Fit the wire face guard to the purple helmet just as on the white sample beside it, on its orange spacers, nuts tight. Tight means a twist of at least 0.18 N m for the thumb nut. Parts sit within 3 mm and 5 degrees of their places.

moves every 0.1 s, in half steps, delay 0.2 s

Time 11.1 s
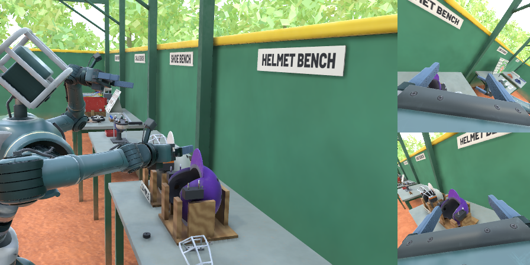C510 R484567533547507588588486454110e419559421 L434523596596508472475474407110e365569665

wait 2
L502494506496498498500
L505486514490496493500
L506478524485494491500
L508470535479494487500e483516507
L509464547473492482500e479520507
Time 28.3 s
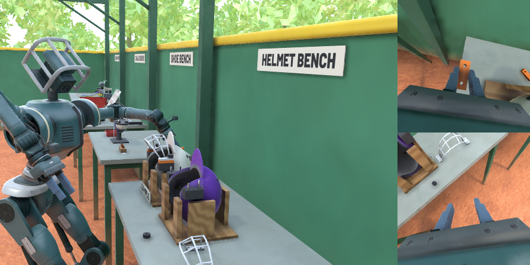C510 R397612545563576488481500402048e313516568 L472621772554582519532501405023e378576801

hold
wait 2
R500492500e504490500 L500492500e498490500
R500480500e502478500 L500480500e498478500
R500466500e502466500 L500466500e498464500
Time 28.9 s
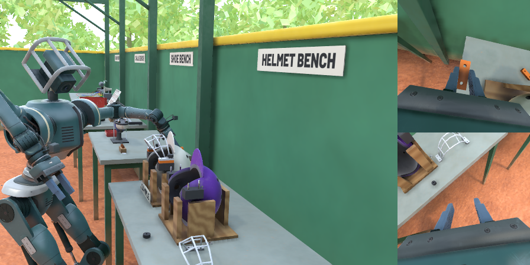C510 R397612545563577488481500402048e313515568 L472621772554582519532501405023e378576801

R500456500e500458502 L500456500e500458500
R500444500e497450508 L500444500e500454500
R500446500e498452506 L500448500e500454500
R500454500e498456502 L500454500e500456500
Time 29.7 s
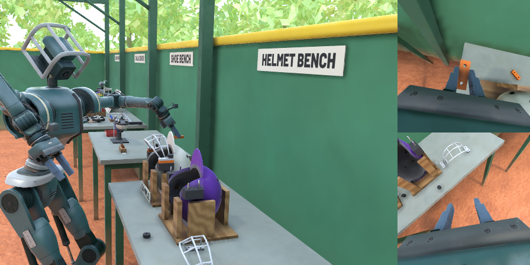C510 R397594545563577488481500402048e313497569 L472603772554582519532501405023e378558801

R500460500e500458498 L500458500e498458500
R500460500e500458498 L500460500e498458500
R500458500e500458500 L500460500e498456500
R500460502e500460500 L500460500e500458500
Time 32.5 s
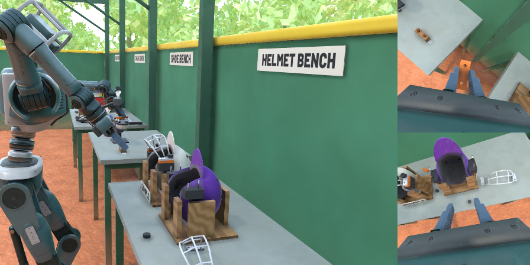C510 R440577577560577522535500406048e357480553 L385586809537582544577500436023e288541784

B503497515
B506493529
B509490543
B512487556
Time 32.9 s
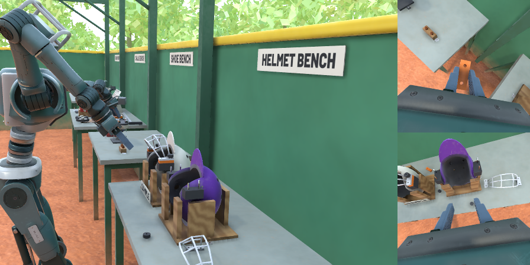C510 R444577581559577525539500408048e364481554 L379586811534582546580501439023e283541782

B514485566
B515483572
B516483575
B516483576
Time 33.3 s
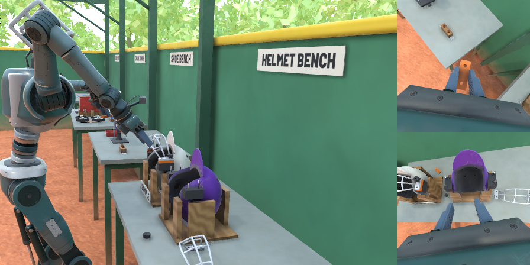C510 R461577600554577535554500416048e388480560 L358586816526582551589500454023e268541770

B515484574
B514485569
B513486560
B510488550
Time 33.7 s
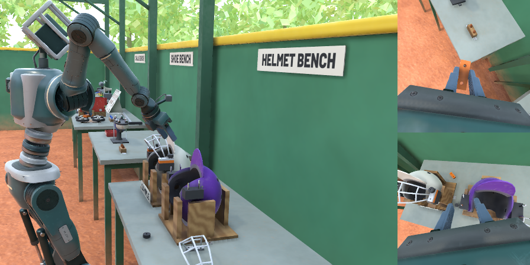C510 R477577629545577546571500430048e415480573 L330586816515582556597500474023e252541752

B507492537
B505495523
B502498510
hold
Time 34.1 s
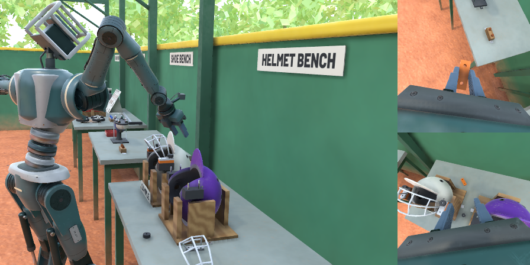C510 R484577647539577551580500440048e428480583 L313586814507582557599501487023e246541742

hold
hold
hold
hold
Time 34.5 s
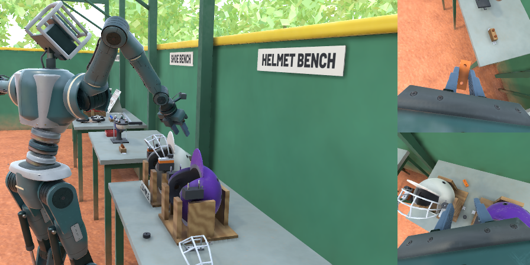C510 R484577649538577552580500440048e428480583 L312586814506582557599501488023e245541741

hold
hold
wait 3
Re500504494
hold
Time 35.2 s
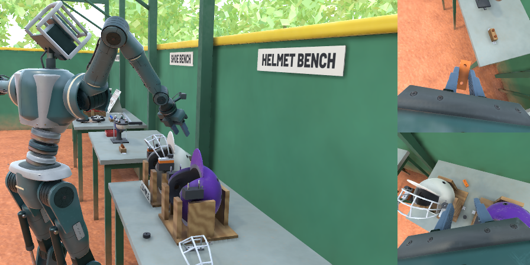C510 R485577649538577552580500441048e428481583 L312586814506582557599501488023e245541741

hold
Re500504494
hold
hold
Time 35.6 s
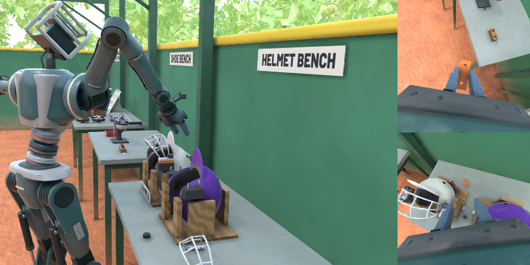C510 R485577649538577552580500441048e428481582 L312586814506582557599501488023e245541741

Re501506492
hold
Re501510486
Re501512484
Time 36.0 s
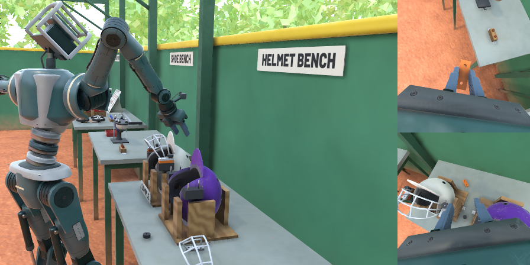C510 R485577649538576552580500441048e428482580 L312586814506582557599501488023e245541741

Re499516480
Re500522474
Re500530466
Re501540458
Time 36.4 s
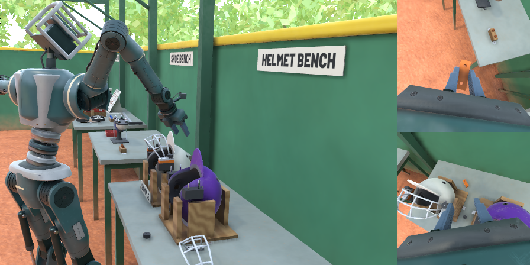C510 R484577649538577552580500441048e428486576 L312586814506582557599501488023e245541741

Re503552452
Re503558450
R506502506500498500500e513554463
R513510517498494500500e529542488
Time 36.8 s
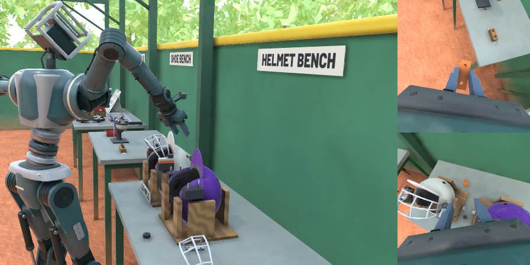C510 R484577649538577552580500440048e429496567 L312586814506582557599500488023e245541741

R526520532496490502500
R539532549494488504500
R548544561494484504500
R553556568494482504500
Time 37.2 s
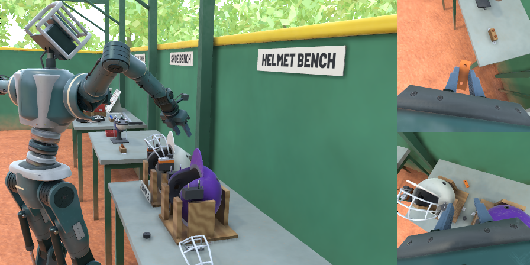C510 R488580653535578552583500445048e439505567 L312586814506582557599501488023e245541741

R557562572494480504500
R559566572494480504500
R559568570494480504500
R557570568492482501500
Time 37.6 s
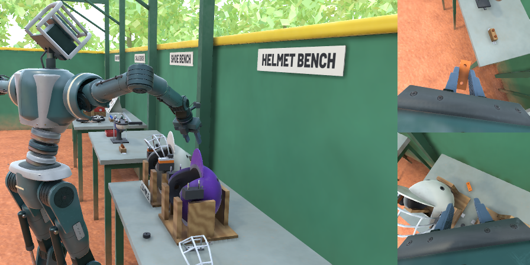C510 R500592668525582552590500456048e457530575 L312586814506582557599501488023e245541741

R554576566492482501500
R550584562494484502500e520612592
R544588555494484500500
R541594551494486498500
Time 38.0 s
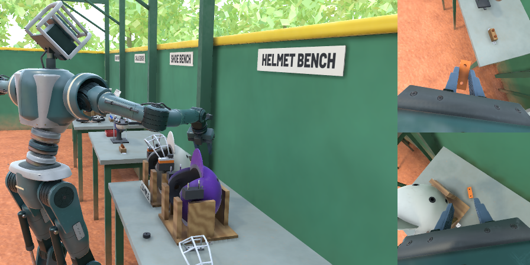C510 R511608682516585550595501469048e464561592 L312586814506582557599501488023e245541741

R535600543496488500500
R528600532496492498500
R521594521498496498500
R515580513498498498500
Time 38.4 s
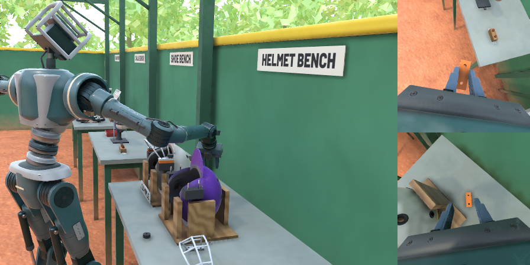C510 R518629692510587548598501478048e464574610 L312586814506582557599501488023e245541741

R510562507
R506544504500498498500
R504528500
hold
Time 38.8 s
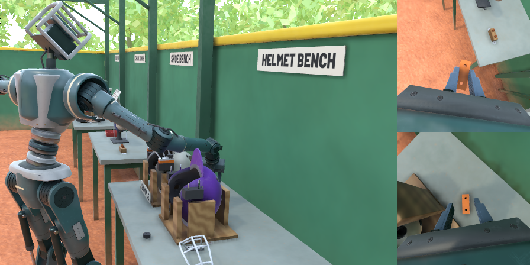C510 R521644695509588547598500480048e462579619 L312586814506582557599501488023e245541741

R502502500
hold
hold
hold
R496514494
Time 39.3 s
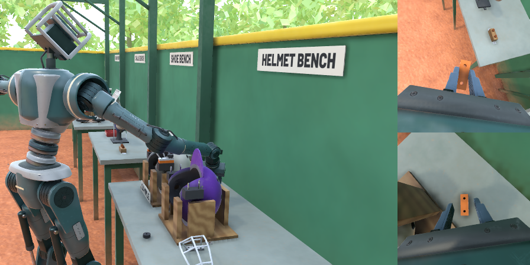C510 R521647695509587548598500481048e462579620 L312586814506582557599501488023e245541741

R495530488500502500500
R493540485
R495542490500502500500
R496542498
R500536504
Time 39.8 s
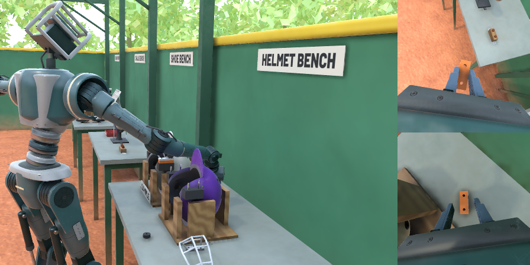C510 R520653692510587548598500480048e460582620 L312586814506582557599501488023e245541741

R501528508
R503522508
R502514506
hold
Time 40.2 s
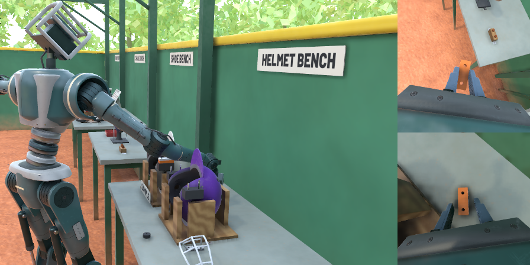C510 R520660693510587548598500480048e459584626 L312586814506582557599501488023e245541741

hold
hold
hold
R500500500500500500464
hold
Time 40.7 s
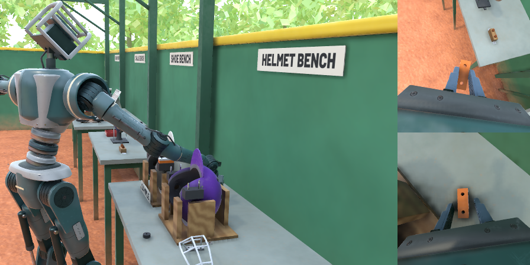C510 R520661694510587547598500480048e459584626 L312586814506582557599501488023e245541741

hold
hold
hold
hold
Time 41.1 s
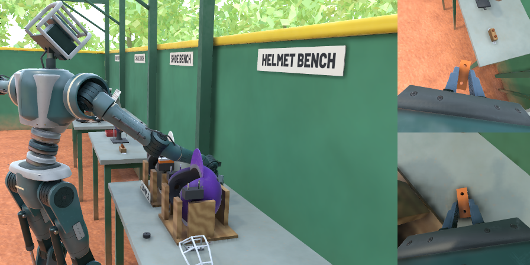C510 R520661694510587548598500480024e459584626 L312586814506582557599501488023e245541741

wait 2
R500484500
R500464500
R500440498
R498424500
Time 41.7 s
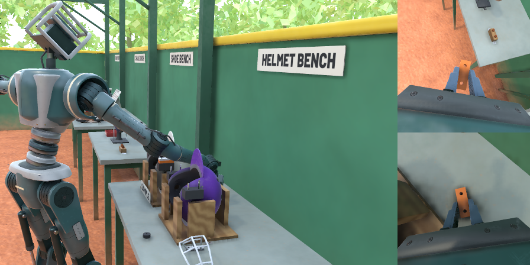C510 R520659694510587547598500479023e459583624 L312586814506582557599501488023e245541741

R496406502500502500500
R496394504
R494388504500504500500
R492388505502504500500
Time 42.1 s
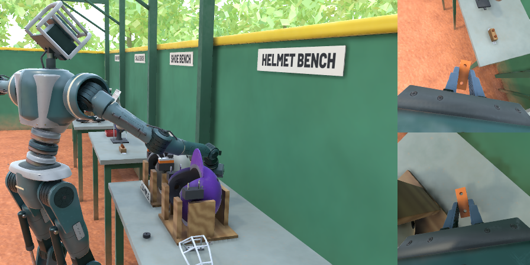C510 R519642694511587547598500478023e463576614 L312586814506582557599501488023e245541741

R485388509502506500500e510468475
R483388511502508500500
R481390513504510500500
R481390513504510500500
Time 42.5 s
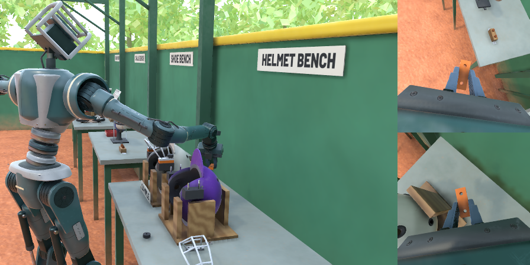C510 R517618695513587548597500474023e466569608 L312586814506582557599501488023e245541741

R477392514504512498500
R477392514502512498500
R479396513502510500500
R481402513504510500500
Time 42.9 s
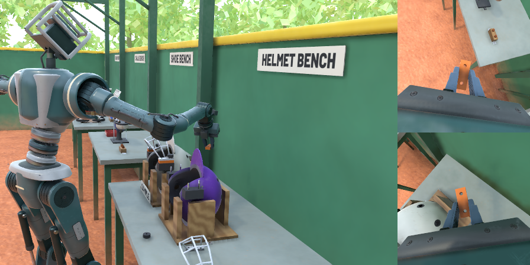C510 R513595698518585549594499466023e468562607 L312586814506582557599501488023e245541741

R483416511504510498500
R485430509502508498500
R490450505
R494468504500504500500
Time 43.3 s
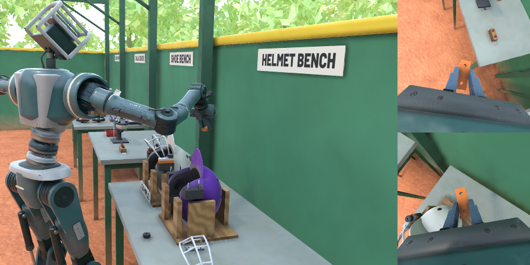C510 R509576700522584549591500459023e470558610 L312586814506582557599501488023e245541741

R498484504
hold
hold
hold
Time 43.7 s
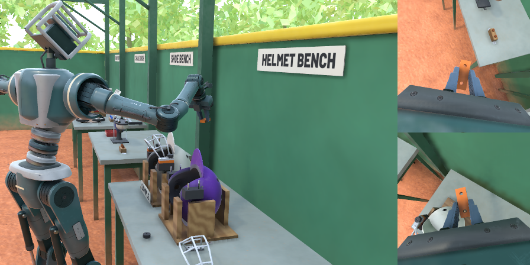C510 R508570701523584549590500457023e470556611 L312586814506582557599501488023e245541741

B499499499
B498497496
R500500498 B496493492
B494489488
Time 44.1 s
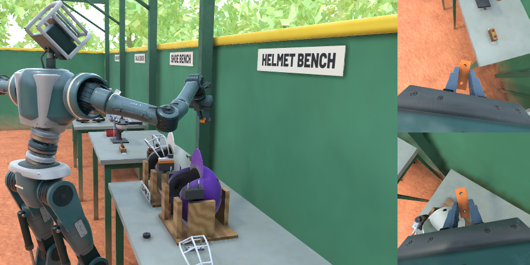C510 R508570700524584549590499457023e470556610 L313586813507582557599500488023e246541741

B491484485
B489481481
B487477477
B486475473
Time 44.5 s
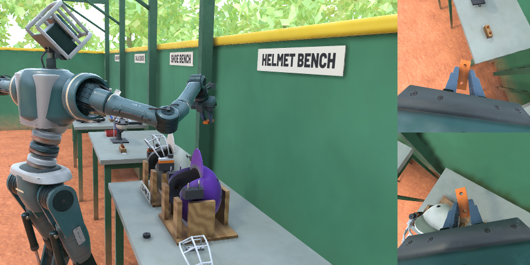C510 R513570687526584548588499453023e471556598 L323586808509582557599501484023e253541739

B484472471
B482469468
B480466466
B479465463
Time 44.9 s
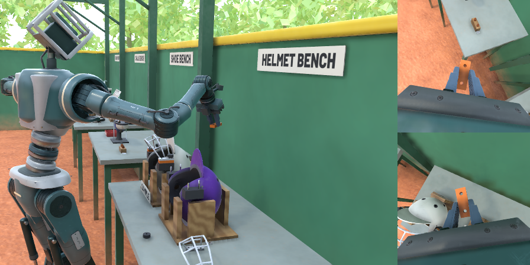C510 R521570660530584545584499446023e472556575 L342586797514582556597501475023e266541734

B478464462
B478462461
B477461460
B477461459
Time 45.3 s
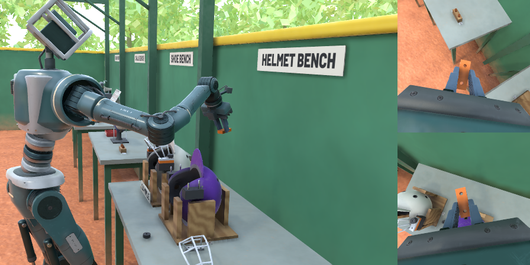C510 R528570623534584542578500437023e470556545 L365586779520582554594501465023e283541725

B477461459
B477461460
B477462461
B478464462
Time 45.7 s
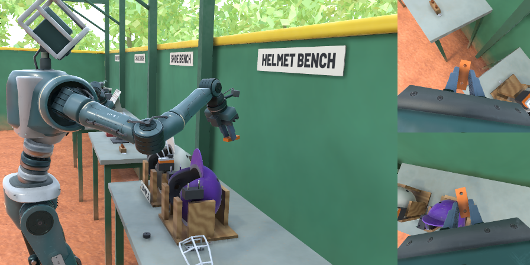C510 R531570583539584537570500428023e464556512 L388586758526582551589501454023e300541714

B480465463
B481467465
B482469467
B483472471
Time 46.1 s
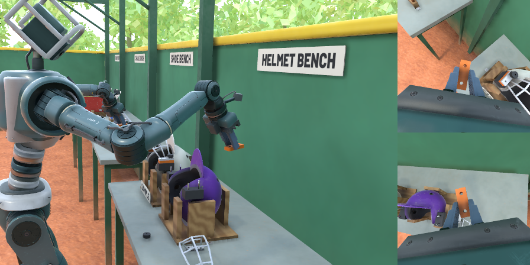C510 R529570547543584533561500421023e455556484 L406586736531582548583501444023e314541702

B485474474
B487477477
B489481480
B491485484
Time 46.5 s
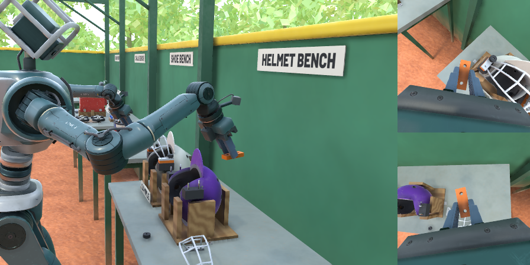C510 R525570520545584529555500416023e447556463 L418586718535582545579501438023e323541692

B494489488
B496492492
B498496496
hold
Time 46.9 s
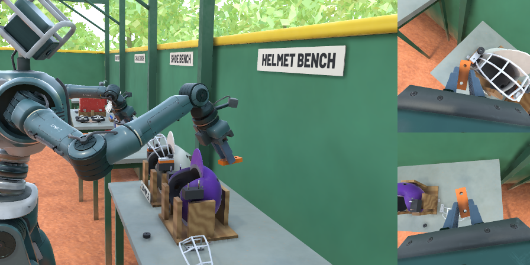C510 R523570508547584528552500414023e442556454 L423586710537582544576501435023e327541687

hold
hold
hold
hold
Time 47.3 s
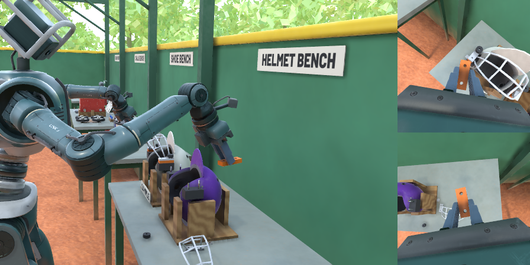C510 R523570508547584527551499414023e442556454 L423586710537582544576500435023e327541687

hold
R495504512 L507488488500502500500
R488510525500502500500 L514476475500504500500
R481516541500504502500 L525466456500508500500
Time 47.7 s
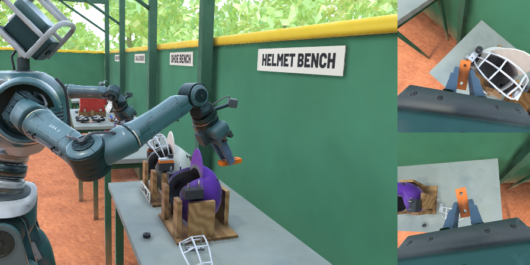C510 R523570508547584528551500414023e442557454 L423585709537582544576500435023e328541687

R476520552500504502500 L536464438500510500500
R469526566498504502500 L548474419500512500500
R465532578498506502500 L557484406498514500500
R460532583500506502500 L559494400498516500500
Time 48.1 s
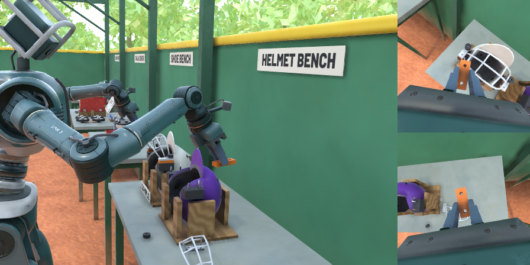C510 R518574519547585526549499413023e444559457 L430579697540582541571501430023e336550688

R460532583500506502500 L559502400500518500500
R460532583500506502500 L559510398500518500500
R462532584500506502500 L557518400500516500500
R462532584500506502500 L557528400500516500500
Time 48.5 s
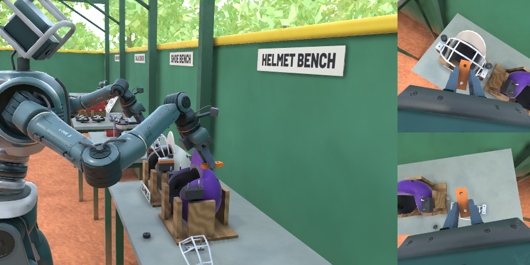C510 R509581537547585523545499411023e448564465 L443578676545582535562500421023e355562686

R460532585500506502500 L555534402498516500500
R460532585500506502500 L555540404498516498500
R460532583500506502500 L555544408500516498500
R460532583500506502500 L555546408500516500500
